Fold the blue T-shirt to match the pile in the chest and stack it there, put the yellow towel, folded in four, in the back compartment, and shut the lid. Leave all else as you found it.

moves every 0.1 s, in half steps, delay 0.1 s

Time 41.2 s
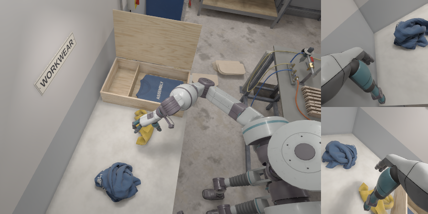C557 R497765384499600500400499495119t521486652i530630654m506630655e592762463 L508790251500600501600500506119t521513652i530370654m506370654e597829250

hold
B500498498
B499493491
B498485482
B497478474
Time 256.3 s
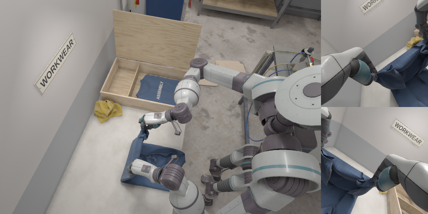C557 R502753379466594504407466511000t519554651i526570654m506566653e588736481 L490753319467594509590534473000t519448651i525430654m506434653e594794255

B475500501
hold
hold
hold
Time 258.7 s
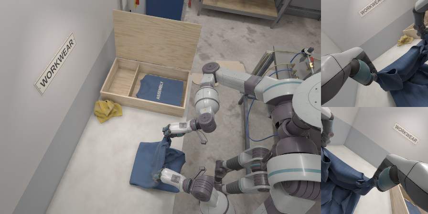C557 R530769374463593503407463507000t519554651i526570654m506566653e604747482 L518769313464593511588538471000t519448651i525430654m506434653e633801245

R532538494501500503500 L530538493501500503500
R530540493 L530538493
R530540493501500503500e521522501 L531540496501500503500
R530538493e521520501 L531538496
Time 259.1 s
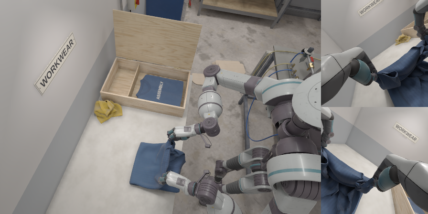C557 R536776373461592503408461507000t519554651i526570654m506566653e608751482 L524776312463592512587539471000t519448651i525430654m506434653e644802244

R532540494499500504500e521522501 L530540493501500504500
R532542494 L530540493
R531540496501500503500 L531540496501500503500
R527534495501500503500 L527534495
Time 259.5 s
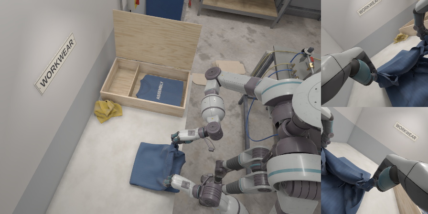C557 R542785372459591503409459507000t519554651i526570654m506566653e612756482 L530785311461591513587541471000t519448651i525430654m506434653e660801243

R518524496 L518524496
hold
hold
R497502501500500500500
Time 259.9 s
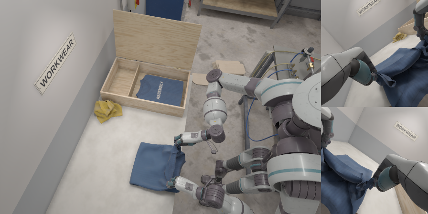C557 R546790371458591504410458507000t519554651i526570654m506566653e615759481 L534789310460591513586542471000t519448651i525430654m506434653e668800243

L500502500
hold
hold
hold
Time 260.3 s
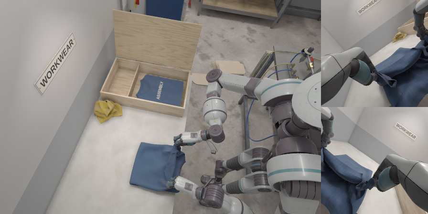C557 R546790371458591504410458507000t519554651i526570654m506566653e615759481 L534790310460591513586542471000t519448651i525430654m506434653e668800243

hold
R498502499 L497502501
hold
R500500500
hold
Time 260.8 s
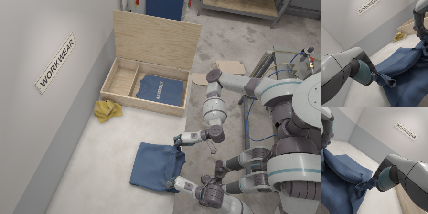C557 R546790371458591504410458507000t519554651i526570654m506566653e615759481 L534790310460591513586542471000t519448651i525430654m506434653e668800243

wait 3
R502502501 L501500498501500503500
R510510501501500504500 L508510494502502505500
R518520502500498506500 L516520491502502507500
R523526502499498508500e523508508 L520526490502500507500
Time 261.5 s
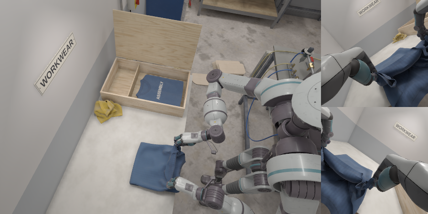C557 R547792371456590504410456507000t519554651i526570654m506566653e618761482 L535792309458590514585544471000t519448651i525430654m506434653e673799242

R523526502499498508500 L520526490504500508500
R522526503501498509500 L518526491504502508500
R522526503501500509500 L516526491504502508500
R520526503499500508500 L517526489504500508500
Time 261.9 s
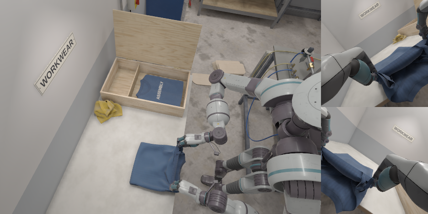C557 R552797372450587503413450506000t519554651i526569654m506566653e623763483 L539798307453587516582550471000t519448651i525430654m506434653e684795241

R520528503500498506500 L518526489504500508500
R522526503502498507500e520508505 L520526490502502507500
R523528502501500509500e518508502 L520528492502502507500
R520526498501500511500 L518528491503502510500
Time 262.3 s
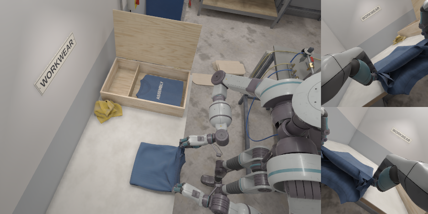C557 R556802373446584503416446505000t519554651i526569654m506566653e627765484 L542802305449584518579554472000t519448651i525430654m506434653e691792240

R518528498499498510500 L517526493505500510500
R520530498501498509500 L517530493505500510500
R520528498501498511500 L516528497505502510500
R518528498501498511500 L517530495503502510500
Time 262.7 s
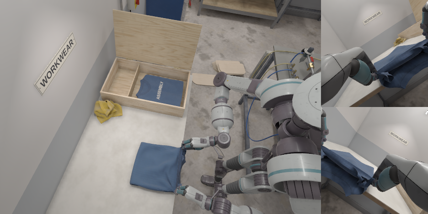C557 R560809372439579503421439504000t519554651i526569654m506565653e633768483 L546809304443579521574561473000t519449651i525430654m506434653e701786239

R516528497501498511500e512512496 L517528495503502510500
R510518497 L510516497
R503506499
L498500499
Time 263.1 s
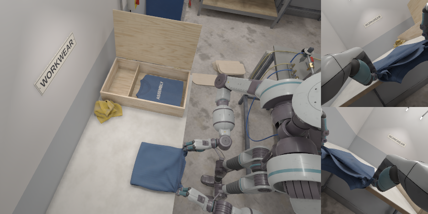C557 R562812371435576502424435503000t519554651i526569654m506565653e634770482 L548812303439576523571565473000t519449651i525430654m506434653e704784238

L500502500
hold
hold
hold
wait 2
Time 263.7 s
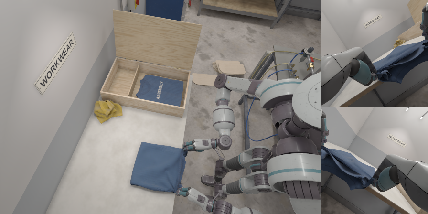C557 R562812371436577502424436503000t519554651i526569654m506565653e634770482 L548813303440576523571565473000t519449651i525430654m506434653e704784238

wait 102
R500500500499500502500 L500500500501500503500
R502504501500502513500 L503504499504500512500
R506506502500502523500 L505506498509500522500
R509508499502500530500 L507508498512500527500
